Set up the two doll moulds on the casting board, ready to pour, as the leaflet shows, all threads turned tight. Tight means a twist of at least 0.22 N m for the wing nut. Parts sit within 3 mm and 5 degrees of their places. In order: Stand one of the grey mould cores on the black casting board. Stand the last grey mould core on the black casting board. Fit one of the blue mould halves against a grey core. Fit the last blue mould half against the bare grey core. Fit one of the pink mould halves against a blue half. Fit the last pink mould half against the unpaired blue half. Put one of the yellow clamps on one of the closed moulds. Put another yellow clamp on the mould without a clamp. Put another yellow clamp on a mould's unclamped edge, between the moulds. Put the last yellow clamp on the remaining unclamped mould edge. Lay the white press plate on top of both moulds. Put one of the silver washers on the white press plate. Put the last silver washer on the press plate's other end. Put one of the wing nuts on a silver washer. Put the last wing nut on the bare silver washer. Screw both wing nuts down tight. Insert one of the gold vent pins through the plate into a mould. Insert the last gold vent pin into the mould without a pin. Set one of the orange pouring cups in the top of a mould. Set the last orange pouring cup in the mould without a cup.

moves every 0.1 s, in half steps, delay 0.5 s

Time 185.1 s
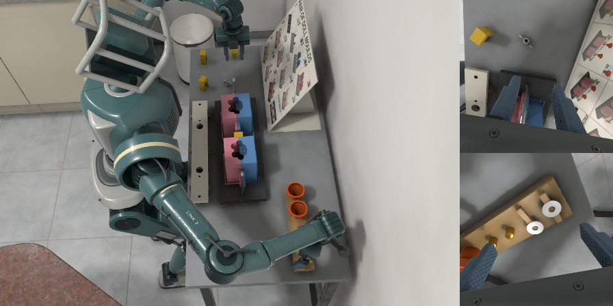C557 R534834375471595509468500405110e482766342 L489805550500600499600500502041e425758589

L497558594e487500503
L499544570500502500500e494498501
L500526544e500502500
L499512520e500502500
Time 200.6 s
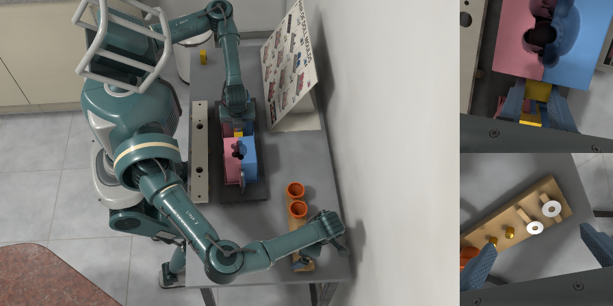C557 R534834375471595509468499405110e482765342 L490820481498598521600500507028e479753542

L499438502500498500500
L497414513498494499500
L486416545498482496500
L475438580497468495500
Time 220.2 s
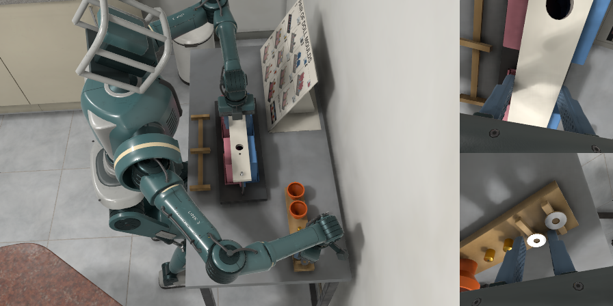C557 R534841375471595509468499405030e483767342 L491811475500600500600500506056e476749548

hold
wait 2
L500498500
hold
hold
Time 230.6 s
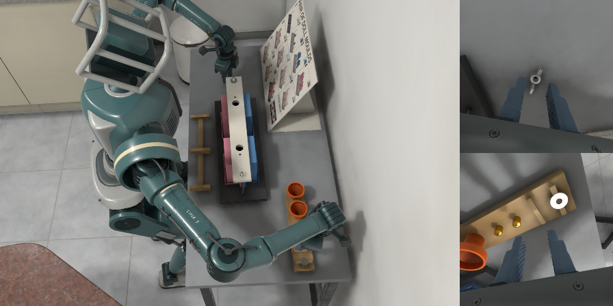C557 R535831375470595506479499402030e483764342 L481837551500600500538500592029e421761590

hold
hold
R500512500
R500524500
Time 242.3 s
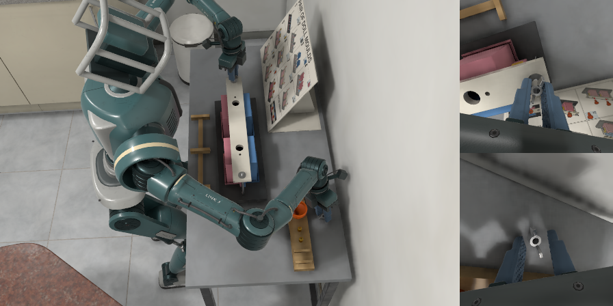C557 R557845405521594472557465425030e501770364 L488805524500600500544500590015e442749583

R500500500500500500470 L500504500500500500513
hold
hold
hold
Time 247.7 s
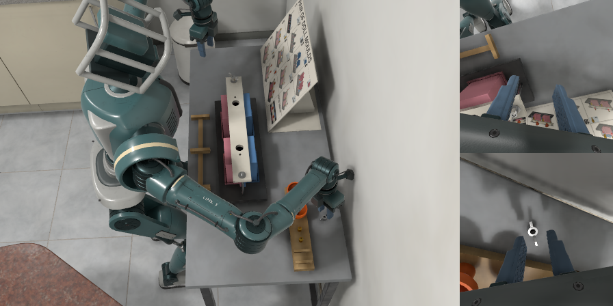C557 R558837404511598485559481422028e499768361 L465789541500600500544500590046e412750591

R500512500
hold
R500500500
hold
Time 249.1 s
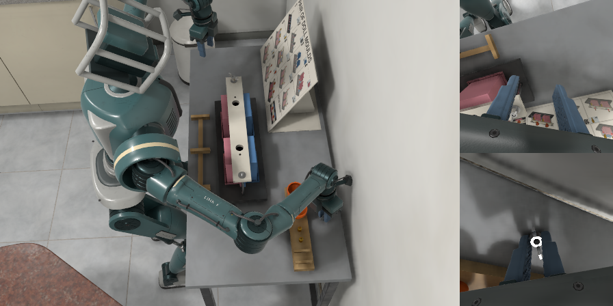C557 R558845404510598485559482421015e500771362 L465789541500600500544500590046e412750591

R483434504503510500500
R471408507504518501500
R458392507504524501500
R445398509504532501500
R427436513506542502500
R416480514507548504500
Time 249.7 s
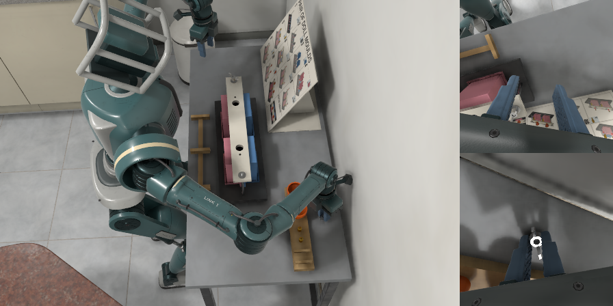C557 R557843404510598485558482421014e499770361 L465789541500600500544500590046e412750591

R430512512506540502500
R457522508504526501500
R481516505
hold
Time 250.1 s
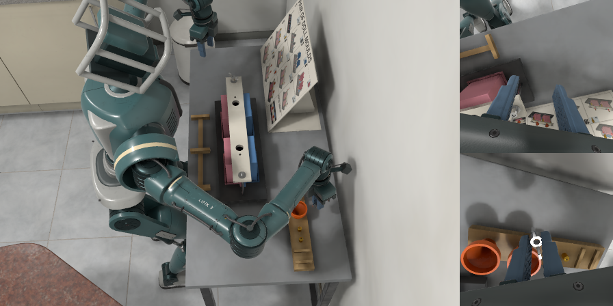C557 R549822406508599487544485411014e496763356 L465789541500600500544500590046e412750591

hold
hold
R500502500 B498502500
B493508500
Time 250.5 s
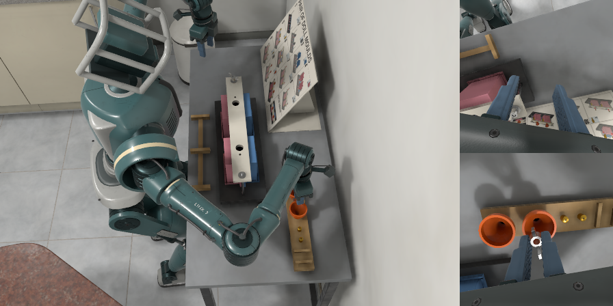C557 R535822409504599490517489402014e492763351 L465789541500600500544500590046e412750591

B487517499
B480525498
B477529498
B476529498
B479526499
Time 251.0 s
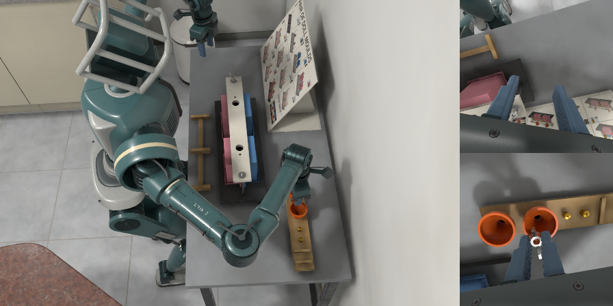C557 R534823409504599490517490402014e492763351 L465789541500600500544500590046e411750591

R501500498 B483521499
B490512499
hold
hold
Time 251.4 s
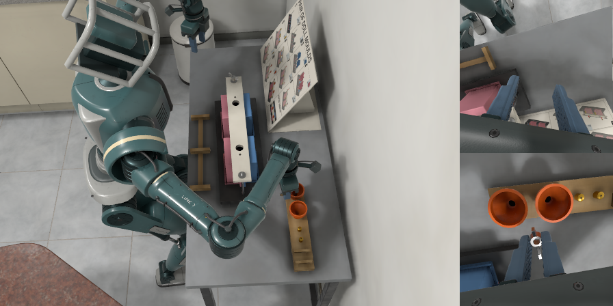C557 R523822417504599490517489402014e479763360 L454789549500600500545500590046e400750600

hold
hold
hold
hold
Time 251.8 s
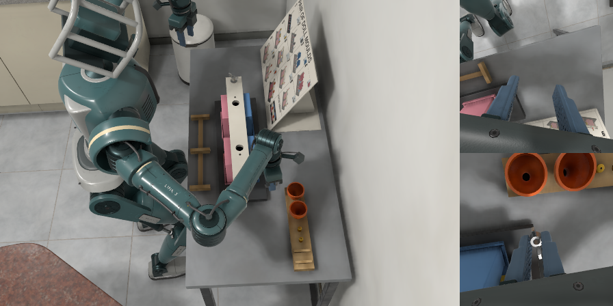C557 R515822422504599490517489402014e473763364 L447789555500600500545500589046e394750605

R494488501500502500500 L510502490
R489472501500506500500 L524506481
R480448502502512501500 L545510465
R471430504502518501500 L565514450
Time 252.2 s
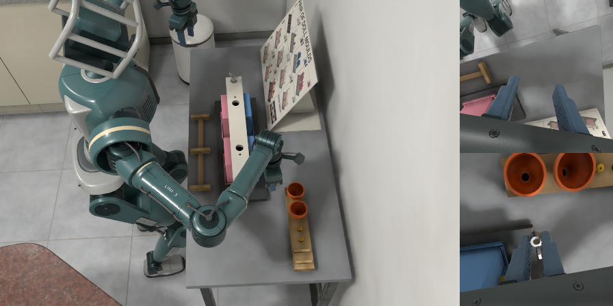C557 R516822422504599490516490402014e473763364 L447789554500600500545500589046e394750605

R461412507503524500500 L581518437
R451406509504528501500 L587520432
R441412511505534504500 L590520429e609488450
R433430512503540505500 L591520430e601490444
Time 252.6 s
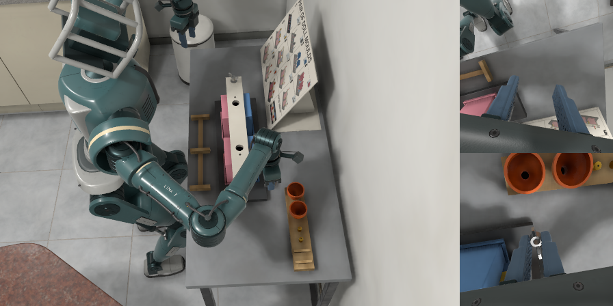C557 R515820422504599490515490402014e473763363 L450789553500600500545500589046e398749604

R437482513503538503500 L585518435e590496442
R450532510503530503500 L577516442e574500445
R471550507502518504500 L557512456
R490538502 L536508472
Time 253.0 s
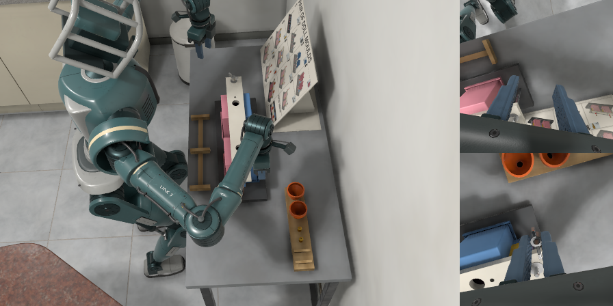C557 R507803423503600492498492400014e471758362 L465793541499600500545500589046e419747599

R499518502 L516504490
hold
L500500500500502500500
hold
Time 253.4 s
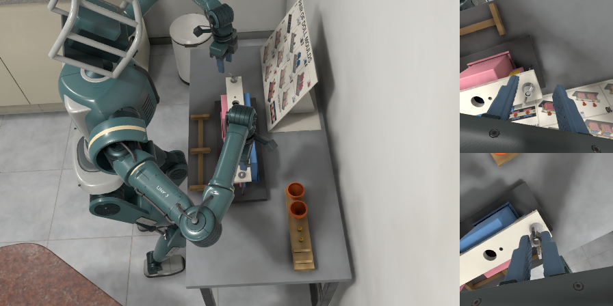C557 R495797426499600494473494404014e469756360 L483796527499600500545500589046e438746587

hold
hold
R500502500500500497500
R501504498
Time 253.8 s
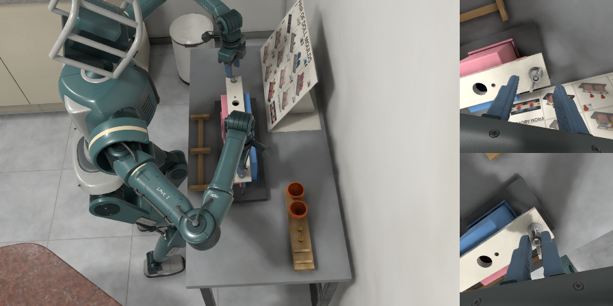C557 R493803426498600494470494405014e469758359 L488797524500600500545500589046e442746583

R501506498
R502506501
R500506500
R500506500
R500508500
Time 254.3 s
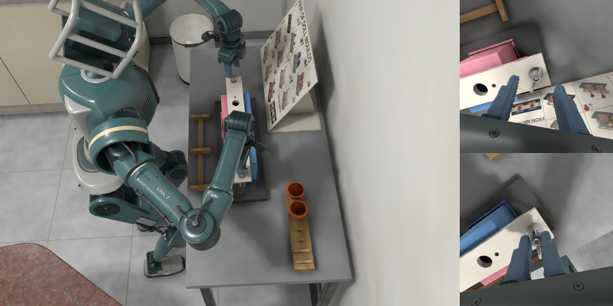C557 R493803426498600494471494405014e468758359 L488797524500600500546500589046e442746583

R500508500
R500510500
R500510500
R500508500
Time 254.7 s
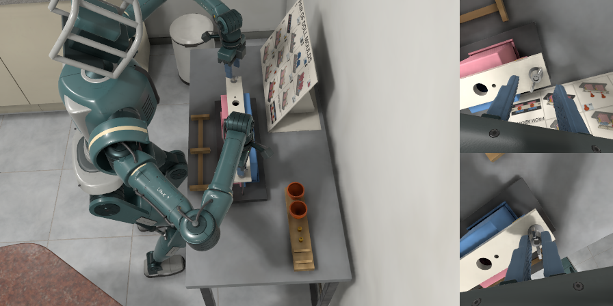C557 R493804426499600494471494405014e468758359 L488797524500600500546500589046e442746583

R500506500
hold
hold
L501512498
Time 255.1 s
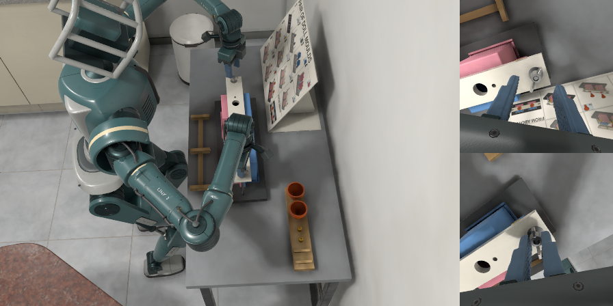C557 R493806426499600494471494405014e468759359 L488797524500600500546500589046e442746583

L501524498
L500532500
L500530500
L500518500
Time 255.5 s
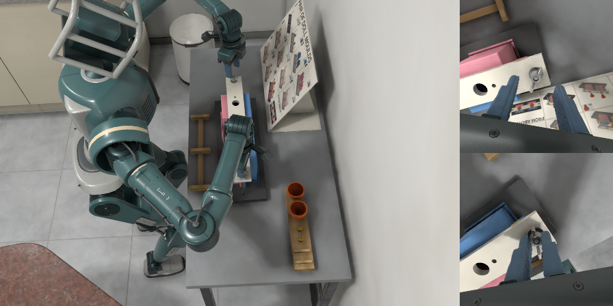C557 R493807426499600494471494405014e468759359 L488797524500600500546500589046e442746583

L500506500
hold
hold
R500500500506500499532
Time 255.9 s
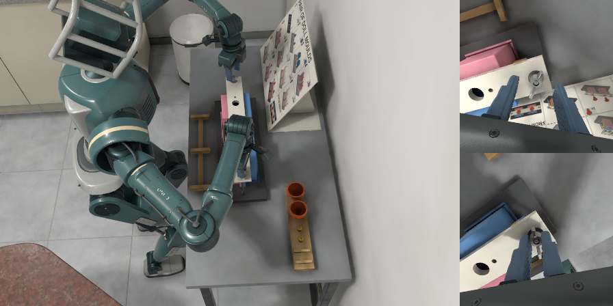C557 R493807426499600494471494405014e468759359 L488802524500600500546500589046e443748583

R502496501510500498500
R503492505508500496500 L503500503
R500492513504500498500 L504500511
R482494524500496500500 L488500527498498499500
R468498533500494500500e518492515 L474500541498494499500
R473500542500492500500 L483500548500494500500
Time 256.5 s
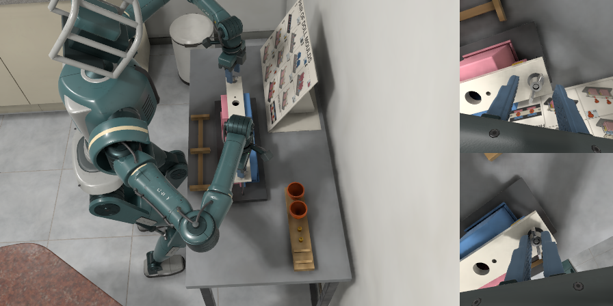C557 R493807426499600496471496405015e467759358 L488804524500600500546500589046e443749583

R494500545500492500500 L506500546500494500500
R523502538502492501500 L532502534500494500500
R542500527502492501500 L547502518500492500500
R553500505500492500500 L553502492502494501500
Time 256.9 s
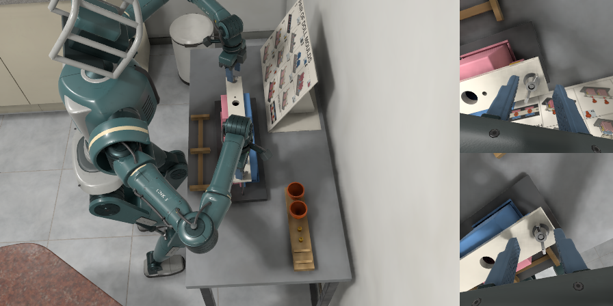C557 R493805429500600499471500404046e468759358 L487804526500600500545500589046e441749585

R552502484500492500500 L547502471503494500500
R539502465501492498500 L530500457501494498500
R517500454500494500500 L505500453500494500500
R486500454498494499500 L478500458498494499500
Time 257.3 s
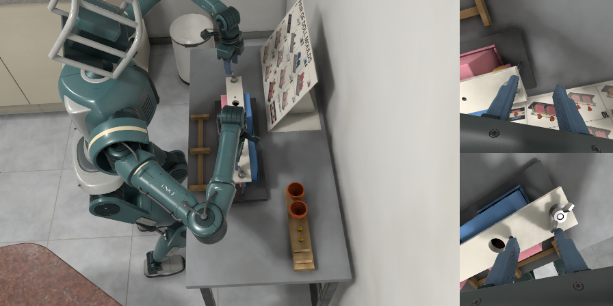C557 R491805437500600499477499403047e474758364 L487804535500600499541501591046e436750589

R465500463498492499500 L457500470498494499500e492492506
R447500482500492500500 L445500494500494500500
R441500503500492500500 L443500515500494500500
R448500525500492500500 L457500537500494500500
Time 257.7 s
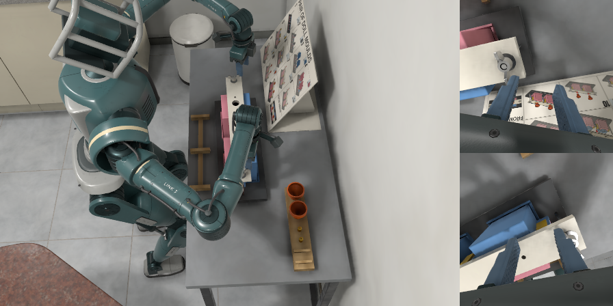C557 R500806435500600500482500402046e474759365 L496804531500600500537500593046e443750583

R467500540500492500500 L478498549500494500500
R495500547499492502500e539494535 L507500548499494502500
R518500544500492503500 L529500537499494502500
R543500530502492501500 L547500518502492501500
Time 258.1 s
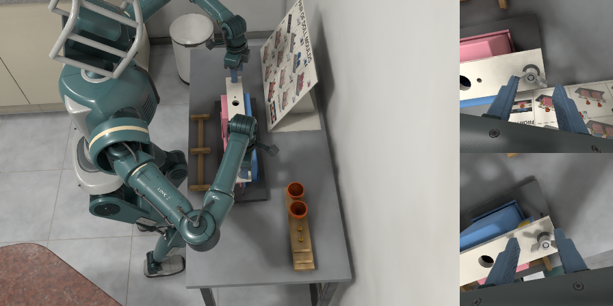C557 R495806428500600500487500401046e468759358 L490804525501600500533500594046e442749583

R554500511503492500500 L555500499
R553500487501492498500 L549502476501494498500
R543500470500492500500 L533502460498494499500
R517500457500492500500 L505500453500494500500
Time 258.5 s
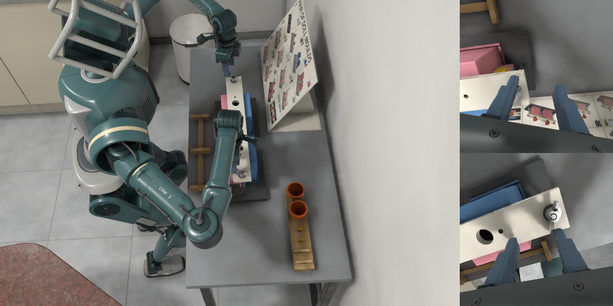C557 R488806434500600499493499400047e471759362 L484804533501600499529500596046e435750590

R491500454498492499500 L480498455500494500500
R465500461498492499500 L457498470501492498500
R448500475498492499500 L445500488498494499500
R443500497500492500500 L443500512500494500500e466496532
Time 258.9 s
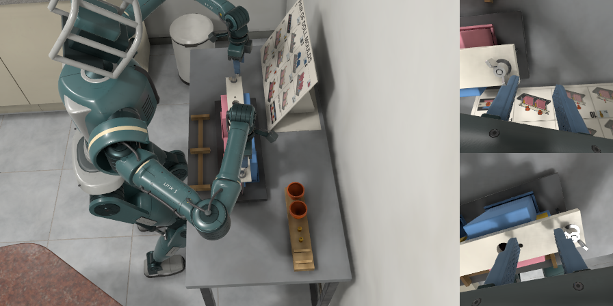C557 R497805437500600500499500400046e475759366 L494804534500600500525500597046e440750586

R446500518500492500500 L452500533499494502500e458494535
R467500537500494500500 L477500546499494502500
R489500548500492500500 L502500548499494502500
R517500545500492503500 L531500538502494501500
